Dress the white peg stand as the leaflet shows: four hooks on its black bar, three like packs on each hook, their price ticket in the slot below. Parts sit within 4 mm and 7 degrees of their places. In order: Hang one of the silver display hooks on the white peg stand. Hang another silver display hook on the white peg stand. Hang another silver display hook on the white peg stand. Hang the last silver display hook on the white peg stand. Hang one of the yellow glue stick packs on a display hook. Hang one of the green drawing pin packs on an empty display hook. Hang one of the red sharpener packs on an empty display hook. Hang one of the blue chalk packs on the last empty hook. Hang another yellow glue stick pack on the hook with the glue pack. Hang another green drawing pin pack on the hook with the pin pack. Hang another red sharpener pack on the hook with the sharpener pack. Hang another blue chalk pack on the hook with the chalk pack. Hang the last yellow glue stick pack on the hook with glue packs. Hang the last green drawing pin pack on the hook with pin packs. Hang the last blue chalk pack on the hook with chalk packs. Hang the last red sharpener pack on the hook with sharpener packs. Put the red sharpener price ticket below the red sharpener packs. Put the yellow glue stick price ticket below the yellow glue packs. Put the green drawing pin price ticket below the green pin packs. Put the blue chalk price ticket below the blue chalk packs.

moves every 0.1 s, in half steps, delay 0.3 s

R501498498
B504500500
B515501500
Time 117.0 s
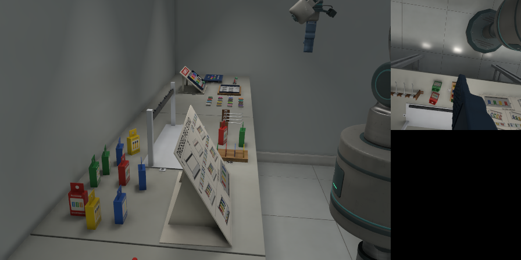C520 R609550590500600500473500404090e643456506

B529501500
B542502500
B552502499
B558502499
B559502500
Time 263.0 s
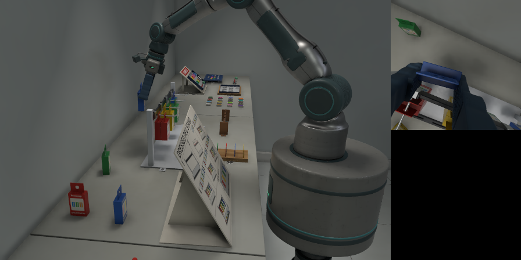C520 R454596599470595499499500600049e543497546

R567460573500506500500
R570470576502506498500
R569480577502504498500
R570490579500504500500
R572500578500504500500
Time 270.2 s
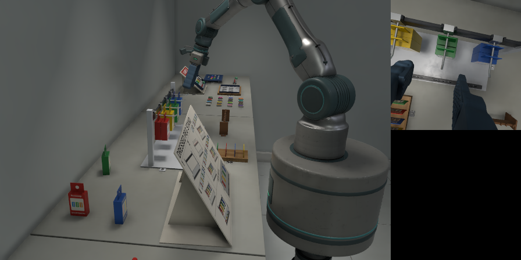C520 R499596635474596507524500597063e564493559

R535530402496512495500
R536536404496512495500
R537540406496514495500
R535542407498514494500
R533544408498514495500
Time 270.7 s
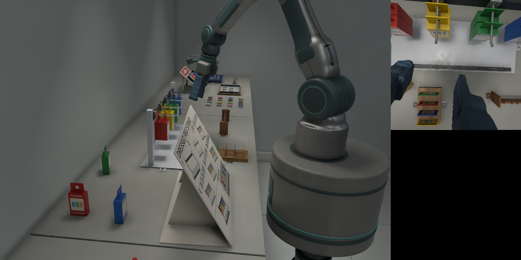C520 R509602609480598508537500593063e569482543

R532546411496514495500
R531542416495512496500
R528538427498508497500
R521538441
R515542456497502499500
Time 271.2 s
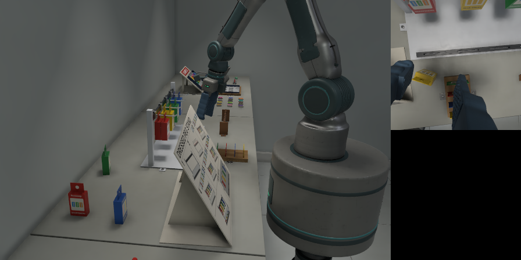C520 R517614584485598509549500587063e570478534

R509538476
R504530491
R504516495
hold
hold
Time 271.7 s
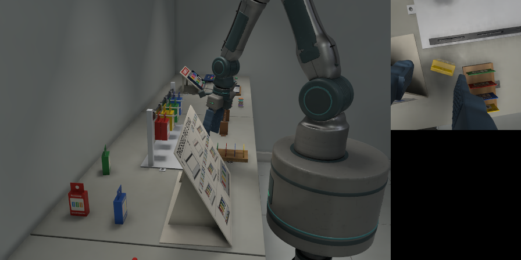C520 R522626571487599508553500585063e566479534

hold
R498514501
R497532502
R498546501
R502550499
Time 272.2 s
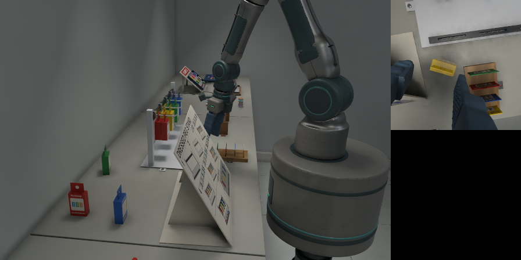C520 R523628570487599508553500585063e565480535

R503550498
R501548497
R499538494
R497526492
R499512494
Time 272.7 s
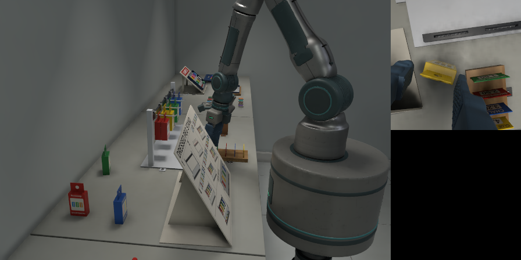C520 R522639571487599507553500585063e556487543

hold
hold
hold
hold
hold
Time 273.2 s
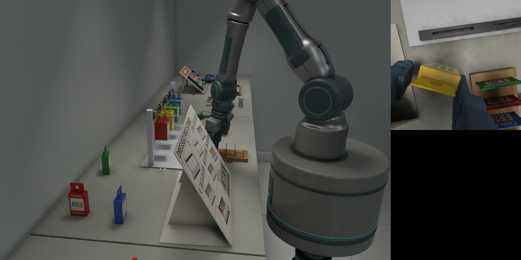C520 R521647570488599508553500585063e551492546

R503500498
R503502498
hold
hold
hold
R503498498500500500480
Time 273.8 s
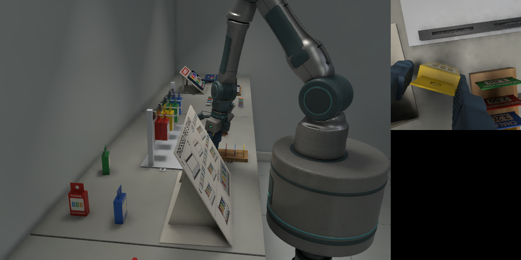C520 R522647570487599508553500585063e551492546

hold
hold
R501498497
hold
hold
hold
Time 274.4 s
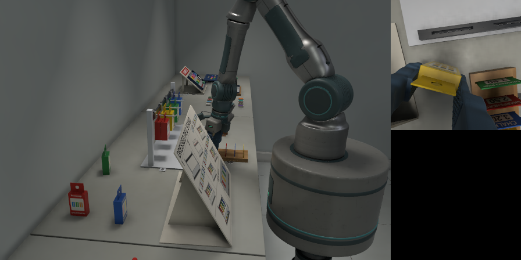C520 R522647570488599508553500585049e551492547

R503498498500502500490
hold
hold
hold
hold
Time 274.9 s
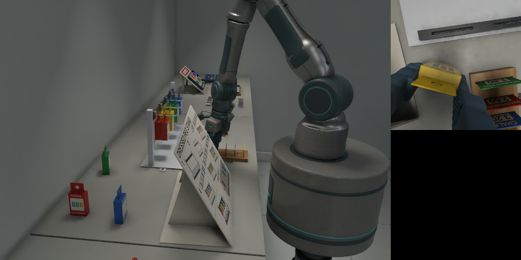C520 R522647570488599508553500585049e551492547

R501484497
R500468500
R498452508502498499500
R491444520502494499500
R482446539500486500500
R473452556500480500500
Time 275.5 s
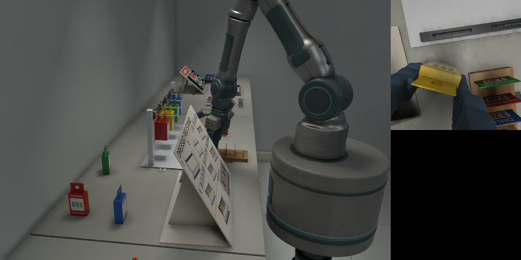C520 R521644570487599507553500585049e553490545

R463450570500474500500
R461446578500468500500
R461444580500468500500
R462446577500468500500
R466452568502472499500
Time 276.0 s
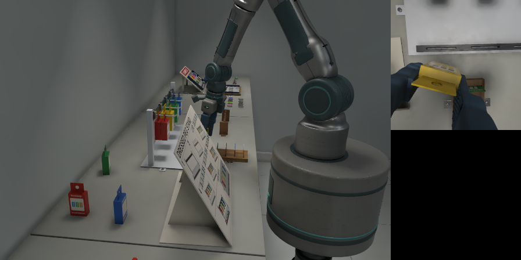C520 R517632580487599506543500590049e560486543

R470460556502480502500
R471476546502488502500
R471490536
R474508521500498500500
R479516508
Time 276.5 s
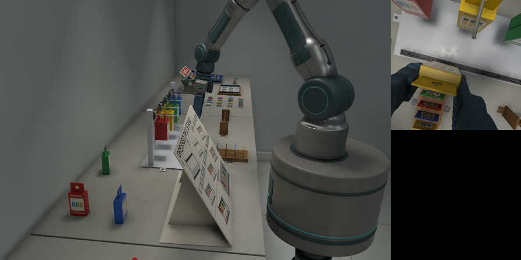C520 R505618603486599502514500599049e560488549

R488512501
hold
hold
hold
R488500501502502502500
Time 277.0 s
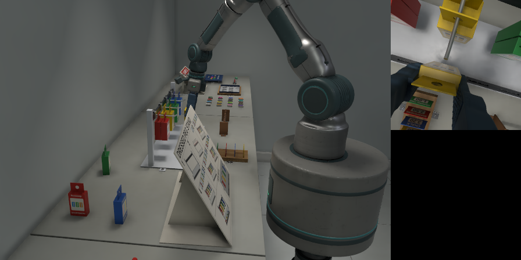C520 R499619609486599501511500599049e556493553

R474502503
R472506501
R476506501
R482504500
R484504500
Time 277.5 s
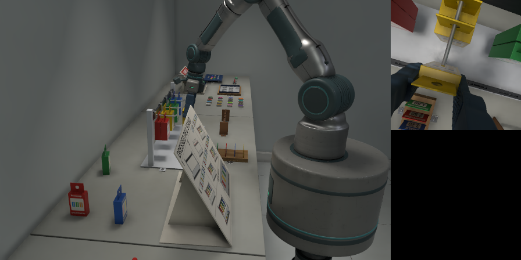C520 R497620609485599502512499599049e555494554

R484504500
R484504500
R484504500
R484502500
R490500499
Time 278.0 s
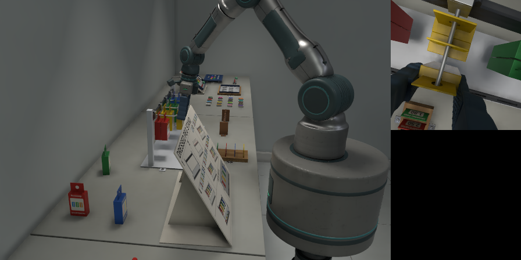C520 R491622610485599502512499599049e551497555

hold
hold
hold
hold
hold
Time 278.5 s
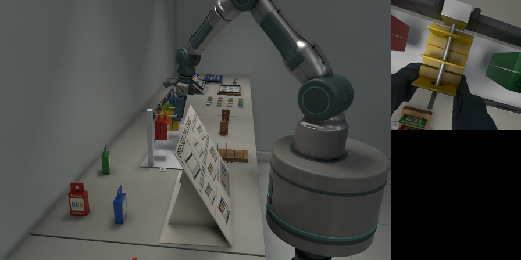C520 R487623610485599502512499599049e549499556

R502496498
hold
hold
R502496498500500500514
hold
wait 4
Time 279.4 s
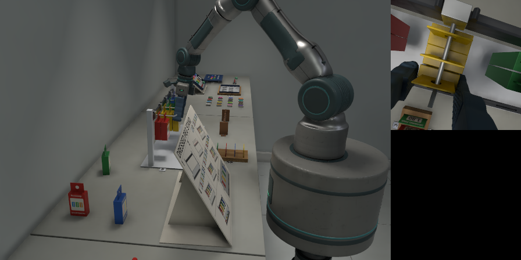C520 R487623610485599502512499599063e549499556

hold
hold
R500484500
R500470502
R502452502
R502438498
